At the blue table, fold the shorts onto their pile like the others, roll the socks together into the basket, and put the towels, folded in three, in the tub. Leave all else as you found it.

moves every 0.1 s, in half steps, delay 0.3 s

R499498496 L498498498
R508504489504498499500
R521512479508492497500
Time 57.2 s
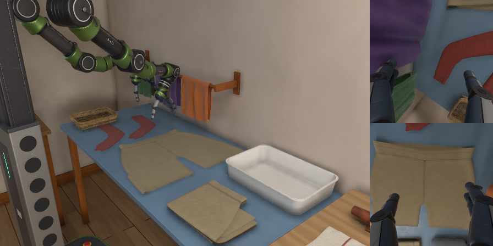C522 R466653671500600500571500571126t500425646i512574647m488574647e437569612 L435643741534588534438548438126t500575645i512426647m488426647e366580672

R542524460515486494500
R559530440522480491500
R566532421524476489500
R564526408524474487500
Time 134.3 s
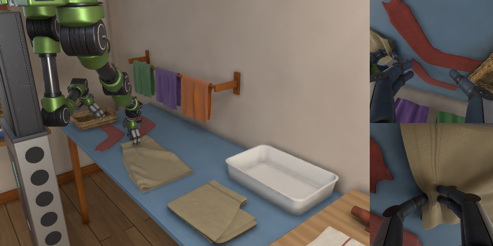C522 R423696669510599487558484420017t500484643i512518645m488518645e423588591 L370665699544589512442518579070t500544645i512457647m488457647e352623592

R501502490496500499500t500498502i500498501m500498501
R499502490t500505499i500494499m500494499
R500502488496500497500t500514495i500487496m500487496e499490508
R502502486t500524489i500480492m500480492e497510492
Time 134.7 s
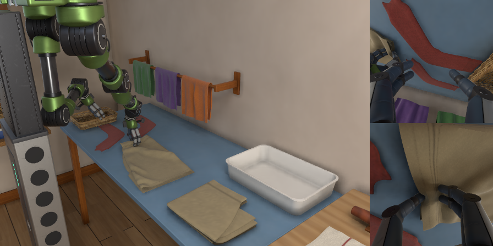C522 R423695668511598486558482420023t500481644i512521647m488521646e423586593 L370665698544589512442518579070t500544645i512457647m488457647e352623592

R502500488t500522489i500481492m500482492e498534473
Rt500514494i500487496m500487496e498540469
Rt500509496i500491497m500491497
Rt500507498i500493498m500493498
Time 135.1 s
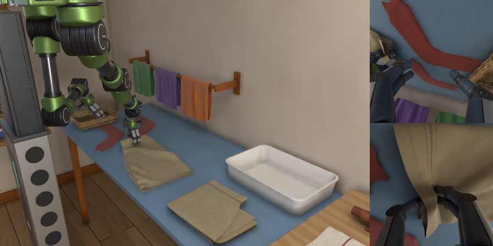C522 R424696667512598484557480421003t500492641i512512644m488512644e423587592 L370665699544589512442518579070t500544645i512457647m488457647e352623592

Rt500510496i500491497m500491497
Rt500518491i500484494m500485494
R501498494t500519490i500483493m500484493
Rt500519490m500483493
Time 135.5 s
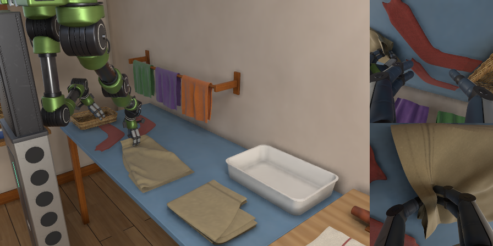C522 R424696667512598484557480420003t500491642i512512644m488511644e423590590 L370665698544589512442518579070t500544645i512457647m488457647e352623592

hold
hold
Rt500519489i500483492
hold
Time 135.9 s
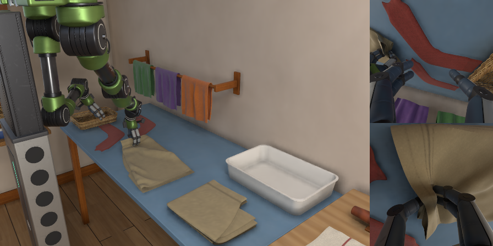C522 R424695667512598484557480420002t500492641i512511644m488511644e423591589 L370665698544589512442518579070t500544645i512457647m488457647e352623592

R499498496
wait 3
R501486492
R503472490
R506452485504500503500
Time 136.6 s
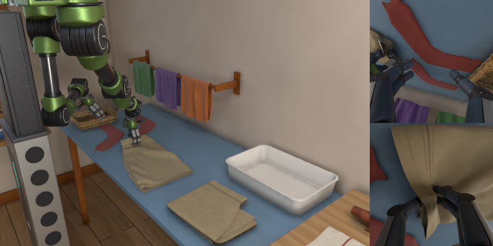C522 R424695667512598484557480421001t500492641i512511644m488511644e423591588 L370665698544589512442518579070t500544645i512457647m488457647e352623592

R511438481t500519490
R514430476506500503500
R516430474504500503500
R516432472504500503500i500483492m500483492
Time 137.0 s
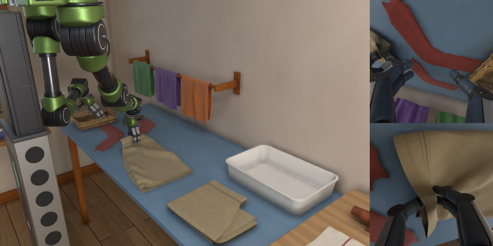C522 R425689666511598485558482420001t500493641i512510644m488510644e423602578 L370665699544589512442518579070t500544645i512457647m488457647e352623592

R518432470503500505500
R521434467503500505500
R524436463503500505500t500519489
R524444463504500503500
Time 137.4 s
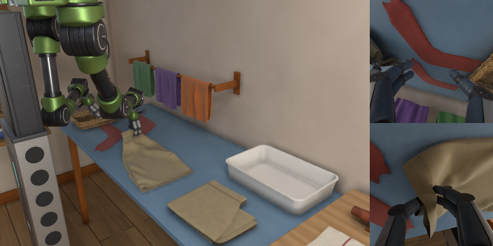C522 R428677661509599488558485420001t500493641i512510644m488510644e423609568 L370665698544589512442518579070t500544645i512457647m488457647e352623592

R522450463504500503500
R519460468504500503500
R514468476
R508482485
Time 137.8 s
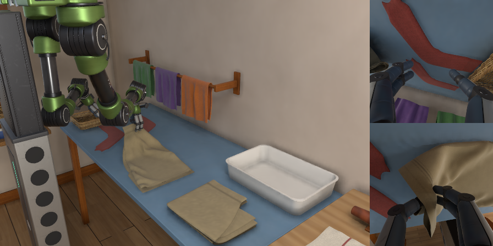C522 R432667655507599491558489420000t500493641i512510644m488510644e425613561 L370665698544589512442518579070t500544645i512457647m488457647e352623592

hold
hold
hold
hold
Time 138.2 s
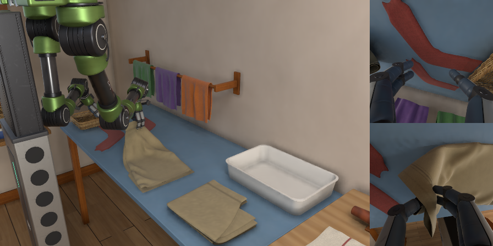C522 R433663653506599492559490420000t500493641i512510644m488510644e425614558 L370665698544589512442518579070t500544645i512457647m488457647e352623592

hold
R508486487504502503500
R516474476509504505500
R526462459515506510500
R532454446518506513500
R539452439520508515500
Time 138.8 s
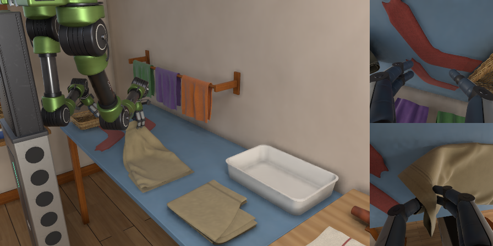C522 R435662651505600494558492419000t500493641i512510644m488510644e426615556 L370665699544589512442518579070t500544645i512457647m488457647e352623592

R541454437520508515500
R543464438520508517500
R543470438520508517500
R544480436520510517500
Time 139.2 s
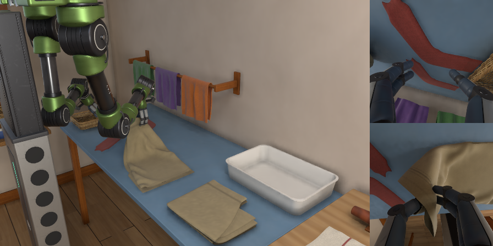C522 R441654642497600505554506416000t500493642i512510644m488510644e427620545 L370665698544589512442518579070t500544645i512457647m488457647e352623592

R546484434518512517500
R547488430518512517500
R549490428517514519500
R549494428517514519500
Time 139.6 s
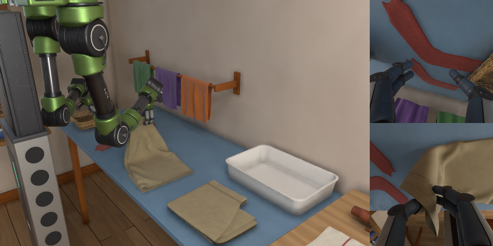C522 R448650632487598518548522415000t500493642i512510644m488510644e426622533 L370665699544589512442518579070t500544645i512457647m488457647e352623592

R551496429516514518500
R549498430516514518500
R546500432516512518500i500484493
R546504434518510517500
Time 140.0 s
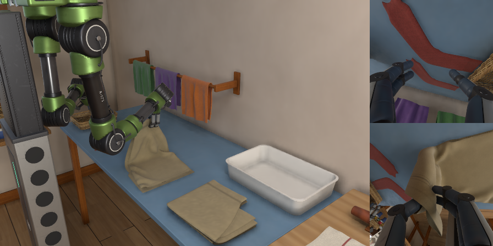C522 R457649620478593529538536414000t500493642i512509644m488510644e423624524 L370665698544589512442518579070t500544645i512457647m488457647e352623592

R546510436518506515500
R544522436518504515500
R541530437516504514500
R541540439516504516500
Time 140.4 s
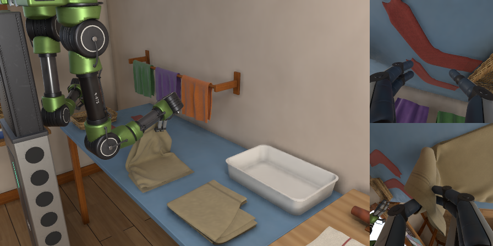C522 R465649609471587540528548417000t500492642i512509644m488510644e420624519 L370665698544589512442518579070t500544645i512457647m488457647e352623592

R541546441516504514500
R538548447516502514500
R533548452514502512500
R526540461511502510500
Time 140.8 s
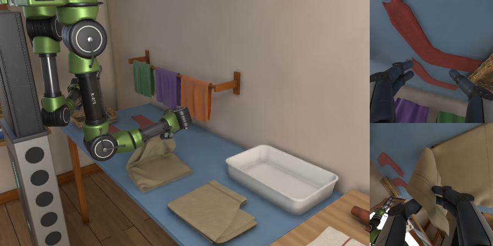C522 R472655599464579550521559422000t500492642i512509644m488510644e419624518 L370665698544589512442518579070t500544645i512457647m488457647e352623592

R518532470507502507500
R511518481
R503508490502500502500
hold
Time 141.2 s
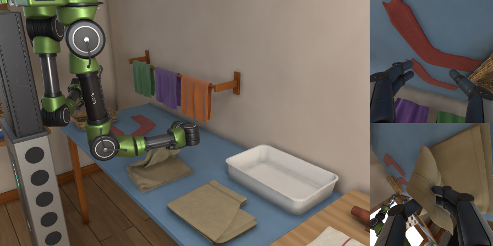C522 R477663592460572556516566426000t500492642i512509644m488509644e422624518 L370665698544589512442518579070t500544645i512457647m488457647e352623592

hold
hold
hold
hold
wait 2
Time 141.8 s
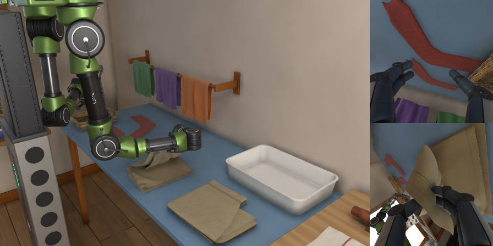C522 R478664591459572556515566427000t500492642i512509644m488509644e422624519 L370665698544589512442518579070t500544645i512457647m488457647e352623592

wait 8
R507508491504500501500
R515518482506498501500
R525532469510496501500
R528542462512494502500
R530550458514494502500
R530552460514494502500
